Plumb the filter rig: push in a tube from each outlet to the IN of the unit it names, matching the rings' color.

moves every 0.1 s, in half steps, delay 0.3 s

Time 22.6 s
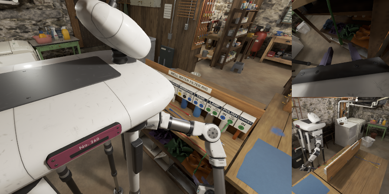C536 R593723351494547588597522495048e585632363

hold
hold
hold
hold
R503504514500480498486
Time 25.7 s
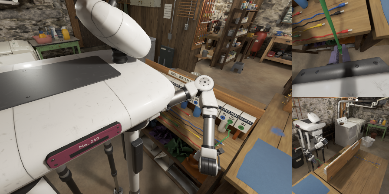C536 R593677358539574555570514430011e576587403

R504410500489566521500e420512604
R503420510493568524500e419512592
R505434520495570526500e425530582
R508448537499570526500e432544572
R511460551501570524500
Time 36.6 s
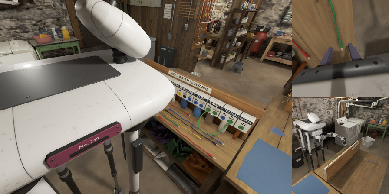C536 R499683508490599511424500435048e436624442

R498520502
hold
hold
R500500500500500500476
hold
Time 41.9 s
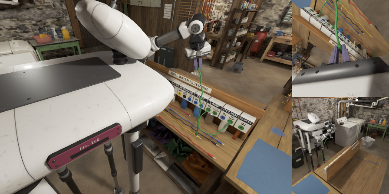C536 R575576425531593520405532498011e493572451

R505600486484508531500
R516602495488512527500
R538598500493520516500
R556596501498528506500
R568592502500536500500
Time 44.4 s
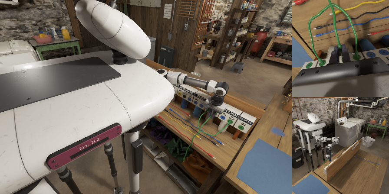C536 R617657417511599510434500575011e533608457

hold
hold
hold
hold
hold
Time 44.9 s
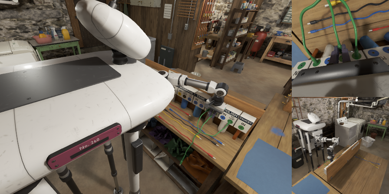C536 R621660422511599510434500575011e534610457

R506498504498500502500
R514498509496500504500
R517500511
R515500513
R513500513
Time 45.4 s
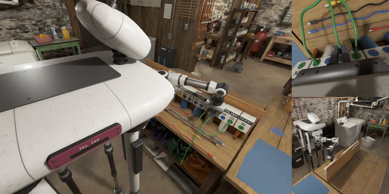C536 R621660422511599510434500575011e534610457

R511500511
R508500506
hold
hold
R510500509502500496500
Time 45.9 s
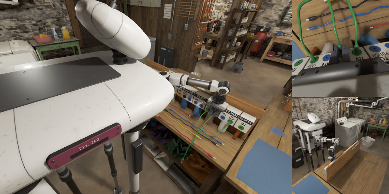C536 R624660425509599508434500575011e536610455

R515500515
R519500519
R519502519504500494500
R521502521
R525502525504498492500
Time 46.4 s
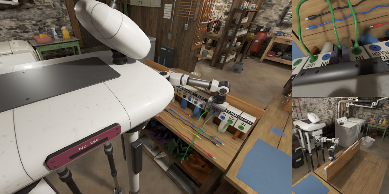C536 R625660426509599508434500575011e536610455

hold
hold
R521502521
hold
hold
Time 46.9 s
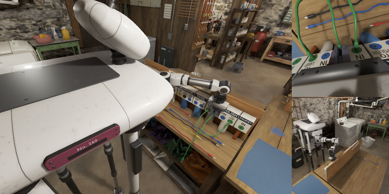C536 R626660426509599508434500575011e537610455

R513502515
R507500510502498496500
R502500504500500498500
R496498500500500500500
R496498498500500502500
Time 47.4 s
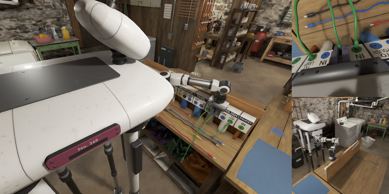C536 R627660427510599508434500575011e537610455

hold
hold
R498498500500500502513
R500500502
hold
hold
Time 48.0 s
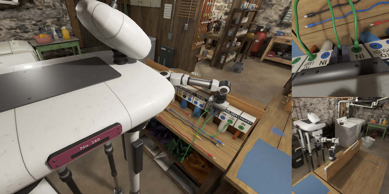C536 R627660427510599508434500575011e537610455

hold
hold
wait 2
R494474494
R489444489498500500500
R487416489498500502500
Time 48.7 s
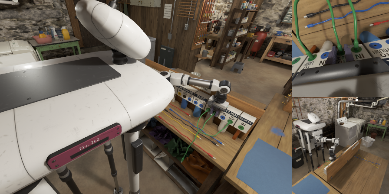C536 R627660427509599508434500575024e537610455

R490404495496500504524
R500398500494500506500
R504396504494500508500
R506398504493500510500
R506400504493500510500
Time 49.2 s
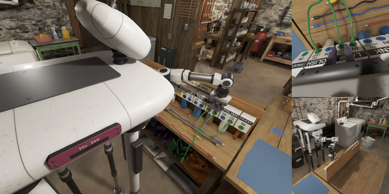C536 R624648425508599507434500575024e537603454

R506418504494500508500
R504438504
R502468502498500502500
R500488500
hold
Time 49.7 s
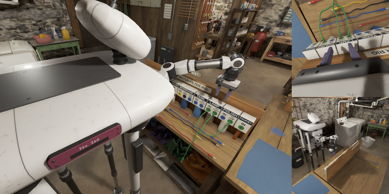C536 R625620426501600500434500575048e542591447

hold
hold
B503500500
B512502502
B526504504
B540507507
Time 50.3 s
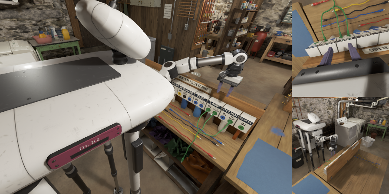C536 R626616426500600499434500575048e543589446

B552509508
B560510510
B565510510
B566511511
B563511510
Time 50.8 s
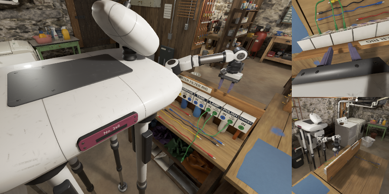C536 R634616440500600500433500574048e551589458

B558510509
B549508508
R500498498 B538506506
B524504504
B511501502
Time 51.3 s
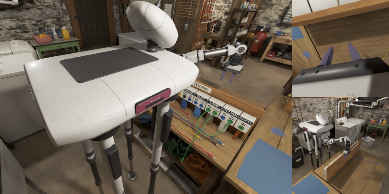C536 R652616470500600499430500572048e568589485

hold
hold
hold
hold
hold
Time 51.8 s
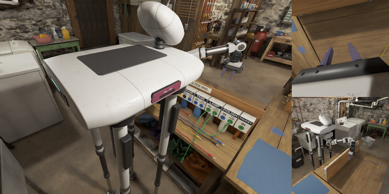C536 R658616481500600499429500571048e575589495

hold
hold
R479500475498510502500
R457500445494522506500
R438500420492530508500e469492512
R431500410491534510500e470480506
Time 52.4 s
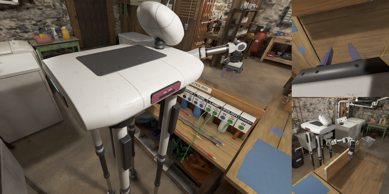C536 R658616481500600500429500571048e574589495

R425500404491538512500e476484505
R423500401489538513500e490496503
R423500403491538514500
R423500405491538514500
R423498405493538516500
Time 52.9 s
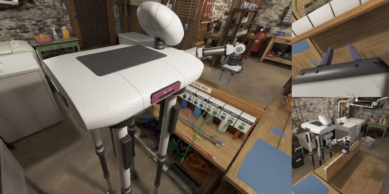C536 R644616463493600495449501586048e568587497

R423500403493538516500
R430500400495540516500e531494482
R436500398495540516500e544492472
R444498395497540516500e558488459
R452500391497538516500e569490450
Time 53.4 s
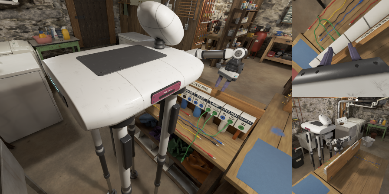C536 R625616439479598493479502598048e570588497

R460502390499538516500e576486436
R464500390499538516500e580488424
R462500392501538514500e579488416
R460500394501538514500e581502408
R454502397503538514500e578508402
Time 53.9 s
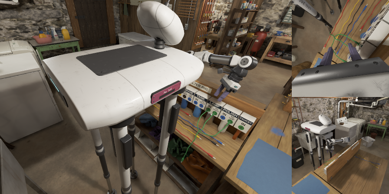C536 R612617412466594501513504599048e585585486

R448502399503538514500e570506396
R437500406505538514500e556494393
R427500414505540514500e544492392
R414500427505540514500e534492396
R405502441507540512500e526494399
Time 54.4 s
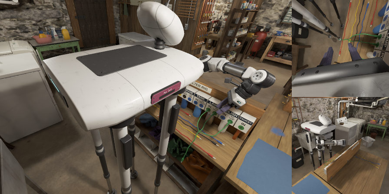C536 R601617386457589517545505589048e604584462

R398506456509540513500e520496403
R398516466509542513500e516502403
R411542477511546513500e518518403
R433572486513548513500e522540401
R462598494513546511500e517542415
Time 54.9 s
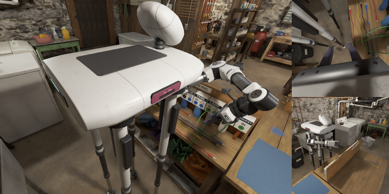C536 R579617368457582538572506569048e613582435

R488610499512542509500e514550429
R502614504512540507500e512554437
R506614506512538507500e504540438
R506614504512538505500e498534434
R506614504512538503500e490522429
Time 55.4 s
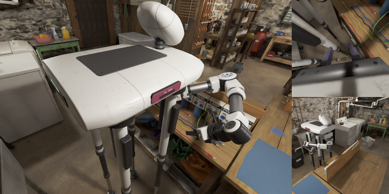C536 R564636365469572562593508536048e617590412

R506616502512540503500e486534421
R508616502512538501500e479528417
R508614502512538501500e477544417
R508612502512540499500e478560425
R508614500512540499500e478578431
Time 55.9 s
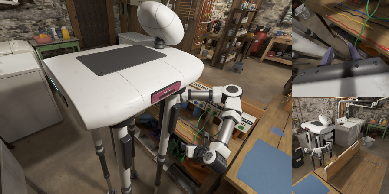C536 R566665366490563577599510504048e616600395

R508614500512538499500e470582430
R508612504510534499500e469576440
R508608508508530498500
R509602513506522498500
R511590517504514498500
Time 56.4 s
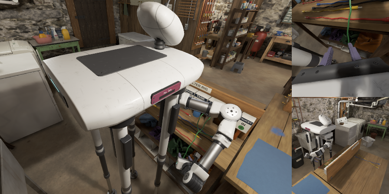C536 R568694366518553583595511473048e610616375

R509578521500508498500
R507562518
R505536512
hold
hold
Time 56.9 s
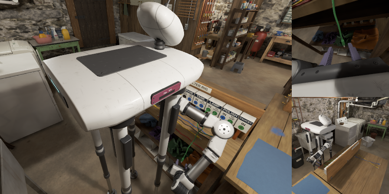C536 R571717369532547582590512458048e604633368

hold
hold
hold
hold
hold
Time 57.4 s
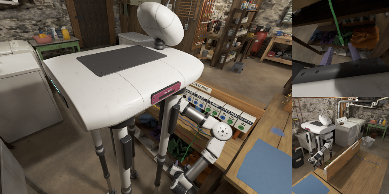C536 R571723372533548581589512457048e604636368

R511506517500498498486
R522514531498496496500
R526518540498496496500
R522518539498498496500
R516518535
R512516529
R507510516
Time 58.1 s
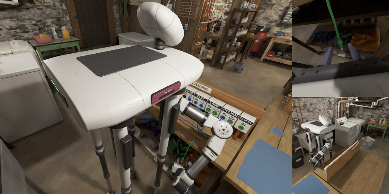C536 R575726377533548582591509459048e606636372

hold
hold
R498500500500500500466
hold
R500500500
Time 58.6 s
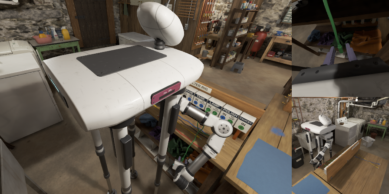C536 R578728382533548581591508458034e608637375

hold
hold
hold
R490470491500498500500
R481438485498494502500
R477408481492484504500e519430517
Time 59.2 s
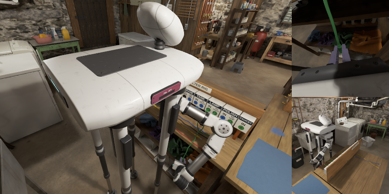C536 R578728382533548581591508458011e608637375

R479396485486470503500
R481388489480454503500
R484388495476442505500
R486388495472436502500
R488390493470434500500e525404630
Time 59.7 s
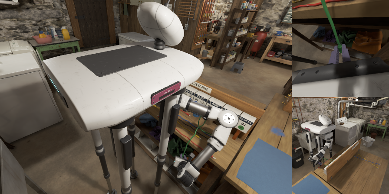C536 R573710379520555581595507471011e612625379

R490390491470434496500e509404629
R492390492470436492500e496410634
R494392492473436488500e492444642
R501394490473436486500e488474642
R515404489475434485500e480486635
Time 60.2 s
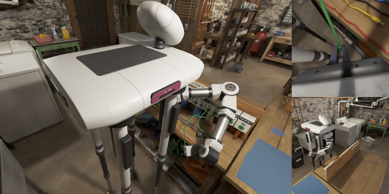C536 R570682377480575564597506523011e619601409

R529416488477434481500e475492623
R545432489479436479500e472498609
R561446487481436475500e468492596
R581462489484436473500e471506581
R597476489486436471500e470500566
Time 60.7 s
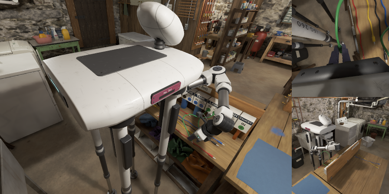C536 R572658375467590529572504570011e615592442

R609488490490438471500e473492551
R619496493494438470500e480492535
R623502493496438468500e491504518
R626502497500436468500e494494508
R624504499504438468500e504502494
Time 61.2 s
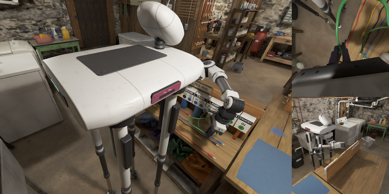C536 R595650372481598502525503597011e608591461

R620506505508438468500e509498482
R613516520510438469500e511508485
R604526540514438469500e509510490
R591538555516442473500e506510494
R581542563517448477500
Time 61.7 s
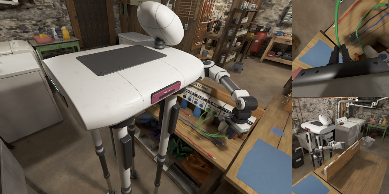C536 R626651373509600501472501596011e608591462

R565536558513464485500
R548526545506482492500
R527514526
hold
hold
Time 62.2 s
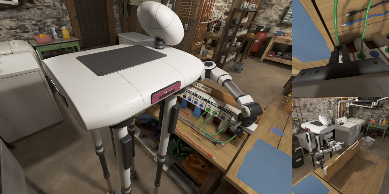C536 R646659386523595520435500576011e609592461

hold
hold
hold
R511498511502500498500
R523496521504500498500
R525498523
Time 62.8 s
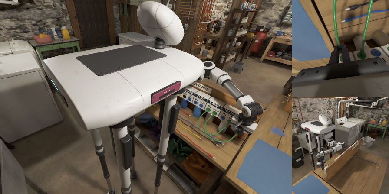C536 R648661388524595520434500575011e608593462

R519500517
R515500513
R513500511500500498500
hold
hold
